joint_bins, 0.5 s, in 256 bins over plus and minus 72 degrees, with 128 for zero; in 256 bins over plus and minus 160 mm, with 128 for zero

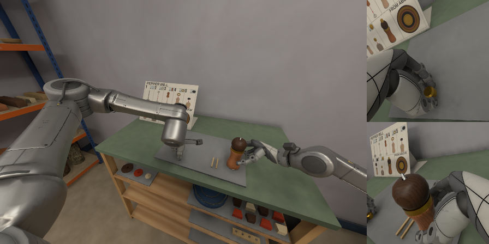R joints 45 64 -42 109 -91 35 -128, 575 -86 74, -13 80 -59, 99 16 0, 56, tips 13 15 134, 26 87 136, 7 86 135, -11 44 71. L joints 93 61 -86 121 -118 84 -77, 551 167 26, 0 0 -100, -94 -34 1, 16, tips 16 -35 133, 26 -67 135, 6 -67 135, -11 -43 67. Torso joints 597. Base. Head 17 30. Camera 142 25 461, 83 25 -50, 28 -96 0

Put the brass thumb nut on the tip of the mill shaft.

128 128 128 128 128 128 128 60 131 140 128 127 116 127 128 116 128 128 128 128 128 128 128 128 128 128 128 2 128 126 128 127 129 129 128 129 128 128 127 124 128 128 128 128 128 128
